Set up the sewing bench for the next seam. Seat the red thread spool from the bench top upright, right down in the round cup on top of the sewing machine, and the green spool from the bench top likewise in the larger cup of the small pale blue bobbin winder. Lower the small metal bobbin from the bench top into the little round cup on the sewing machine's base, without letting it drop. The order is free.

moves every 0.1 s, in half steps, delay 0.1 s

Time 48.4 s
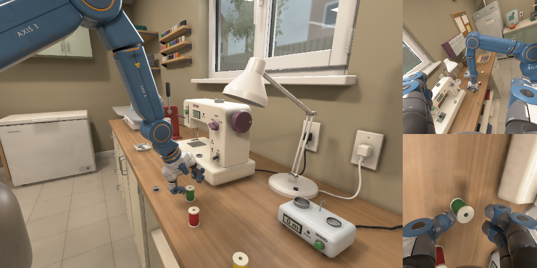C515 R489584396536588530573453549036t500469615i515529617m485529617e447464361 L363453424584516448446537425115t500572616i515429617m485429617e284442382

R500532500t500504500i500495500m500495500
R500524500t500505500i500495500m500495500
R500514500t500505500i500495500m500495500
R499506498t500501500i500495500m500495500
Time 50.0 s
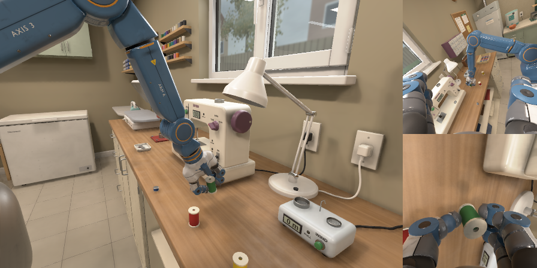C515 R508578389539587531573450546021t500477615i516521616m484521617e454464350 L363453424584516448446537425115t500572616i515429617m485429617e284442382

R590464466504506494500
R590466466504506494500
R592470466504506494500
R591476464503506497500
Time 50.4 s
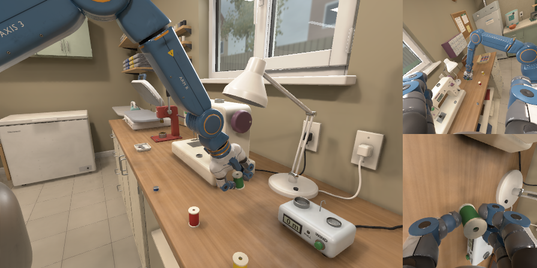C515 R528570382544584531574446541021t500477615i516521616m484521617e460465339 L363453424584516448446537425115t500572616i515429617m485429617e284442382

R593482463503506497500
R594488465504506494500t500506498i498496499m503495498
R594494465
R590498466503504497500
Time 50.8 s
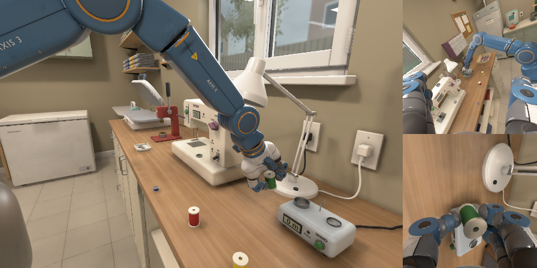C515 R548567374548582531574443537021t500477615i516521617m485521617e467473330 L363453424584516448446537425115t500572616i515429617m485429617e284442382

R576504469
R560508478501502497500
R537512486
R519512493
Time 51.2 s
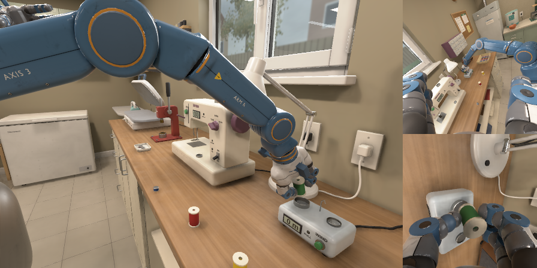C515 R564568368549581531574442535021t500477615i516521617m485521617e473486326 L363453424584516448446537425115t500572616i515429617m485429617e284442382

R506508498
Ri497496498
hold
hold
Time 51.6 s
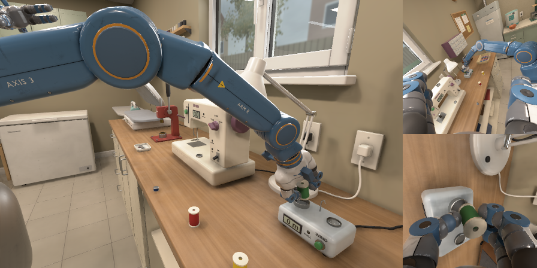C515 R565570367550581531573442535021t500477615i516521617m485521617e474490326 L363453424584516448446537425115t500572616i515429617m485429617e284442382

R494490500
R482484504
R459482515499498503500
R435484526497498503500
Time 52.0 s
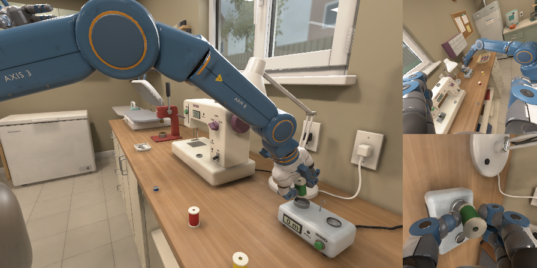C515 R562568368550581531573442535021t500477615i515521617m485521617e473487325 L363453424584516448446537425115t500572616i515429617m485429617e284442382

R418488531494498507500
R408494534493496509500
R406504535493494511500
R406514533493494511500
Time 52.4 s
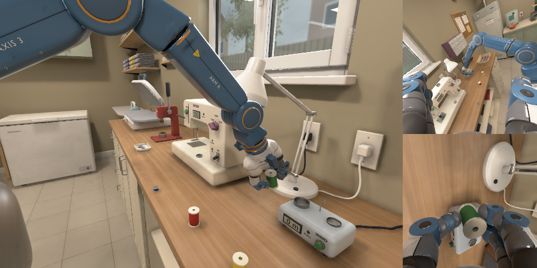C515 R544566375544585529575447540021t500477615i515521617m485521617e467473331 L363453424584516448446537425115t500572616i515429617m485429617e284442382

R406520535492494512500
R406524535492494514500
R408528534492494514500
R410530534492494512500
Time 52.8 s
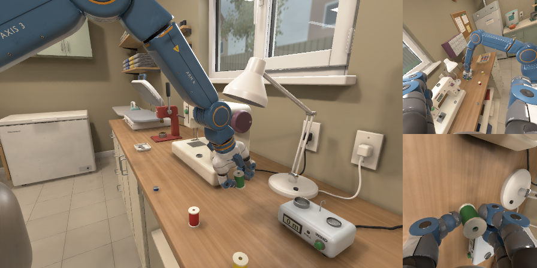C515 R523571383535590526578457546021t500477615i515521617m485521617e461466339 L363453424584516448446537425115t500572616i515429617m485429617e284442382

R410534534492494512500
R410536534492494512500
R412538533493494511500
R418536531495496508500
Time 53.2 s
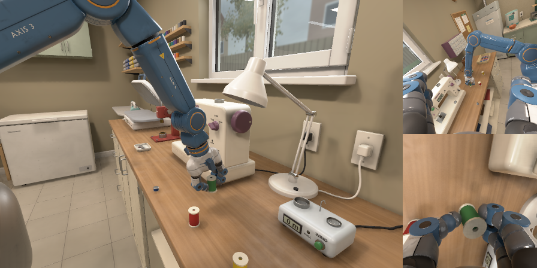C515 R504578391526594522579466552021t500477615i515521617m485521617e455464349 L363453424584516448446537425115t500572616i515429617m485429617e284442382

R431536526496498506500
R446532520497498503500
R466526511
R483518506
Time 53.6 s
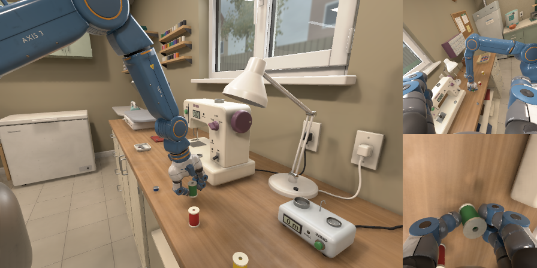C515 R489586396522596519579471554021t500477615i515521617m485521617e449467360 L363453424584516448446537425115t500572616i515429617m485429617e284442382

R494508502t500507497i496496498m504496498
R498502501
hold
hold
R500504500499500503500
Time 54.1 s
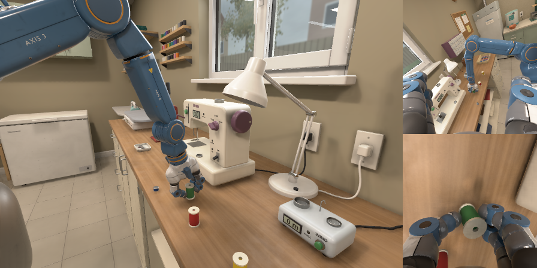C515 R488588397522596519579471554021t500477615i515521617m485521617e449467361 L363453424584516448446537425115t500572616i515429617m485429617e284442382

R503508501495500504500
R502508499
R501504502
R500502500
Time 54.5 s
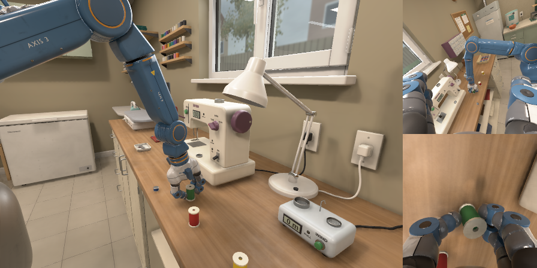C515 R489589397521596517579473555021t500477615i515521617m485521617e450469362 L363453424584516448446537425115t500572616i515429617m485429617e284442382

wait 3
Rt500503498i498498499m502498499
Rt500499500i500499500m500499500
Ri500501500m500501500
Rt500499500i500502500m500502500
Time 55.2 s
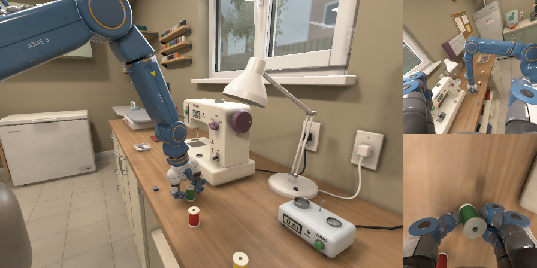C515 R489589397521596517579473555023t500476615i516521617m484521617e450469362 L363453424584516448446537425115t500572616i515429617m485429617e284442382

Rt500498500i499503500m501503500
Rt500497500i499503500m501503500
Rt500491500i499510500m500509500
Rm500509500
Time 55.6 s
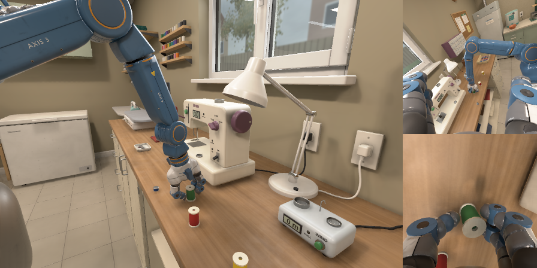C515 R489589397521596517579473555028t500473616i515524617m485524617e450469362 L363453424584516448446537425115t500572616i515429617m485429617e284442382

Rt500493500i500508500m500508500
hold
hold
hold
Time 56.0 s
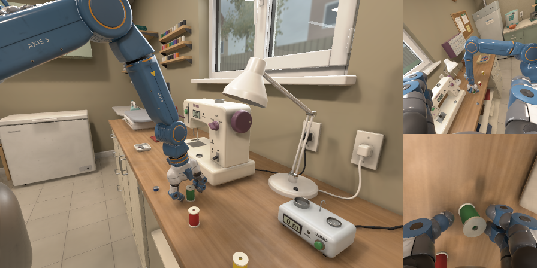C515 R489589397521596517579473555044t500466616i515532617m485532617e450469362 L363453424584516448446537425115t500572616i515429617m485429617e284442382

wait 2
R499486498
R499468498
R500440500503500497500
R500418500506500493500
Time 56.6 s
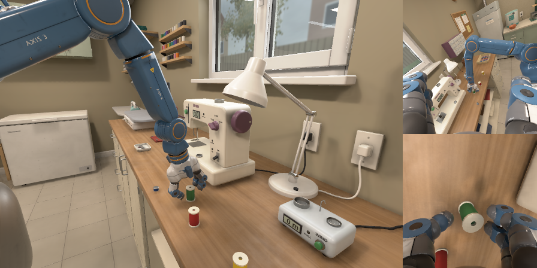C515 R489586397521596517579473555045t500465616i515533617m485533617e449467361 L363453424584516448446537425115t500572616i515429617m485429617e284442382

R497414499507500491500
R499422498508500488500
R500442500509500490500
R502466499506500493500
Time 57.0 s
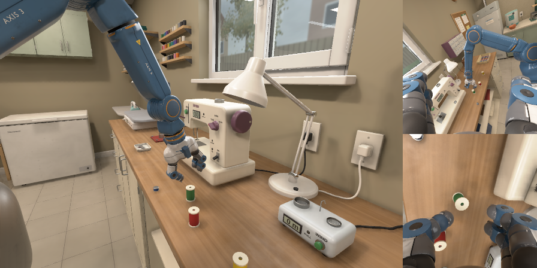C515 R489569397527594523577465553045t500465616i515533617m485533617e442454355 L363453424584516448446537425115t500572616i515429617m485429617e284442382

R502498499505500492500
R500528500505500492500
R500552500505500492500
R502562499507500491500
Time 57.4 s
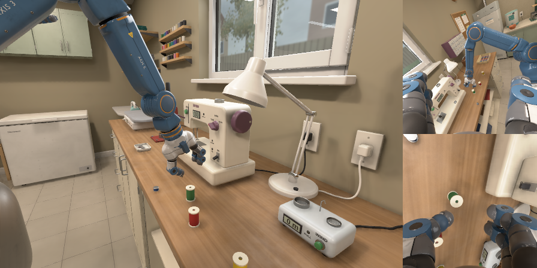C515 R489567397533591527575458551045t500465616i515533617m485533617e440452356 L363453423584516448446537425115t500572616i515429617m485429617e284442382

R501550497
R499532498
R499514498502500499500
hold
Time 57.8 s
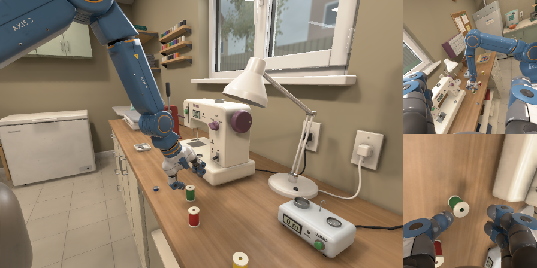C515 R489578397536588530573453550045t500465616i515533617m485533617e442460362 L363453424584516448446537425115t500572616i515429617m485429617e284442382

hold
R498506501t500502500i500498500m500498500
R498514501t500504500i500496500m500496500
R500524500t500504500
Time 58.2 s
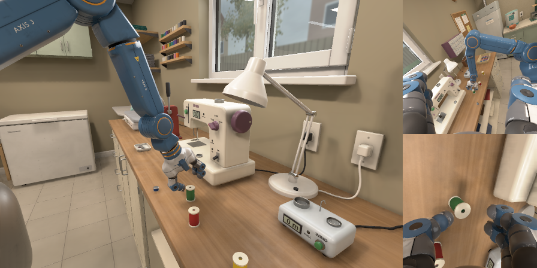C515 R489579397536588531573453549045t500465616i515533617m485533617e443461362 L363453424584516448446537425115t500572616i515429617m485429617e284442382

R502532499t500504500i500496500m500496500
R500536500t500504500i500496500m500496500
R498534501t500504500i500496500
R500524500t500504500i500496500m500496500
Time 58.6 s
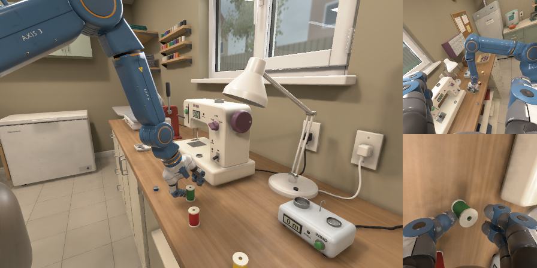C515 R489586397536588530573453549036t500470616i515529617m485529617e445466365 L363453424584516448446537425115t500572616i515429617m485429617e284442382

R501514497t500504500i500496500m500496500
Rt500504500i500496500
Rt500504500i500496500m500496500
Rt500499500i500501500m500496500
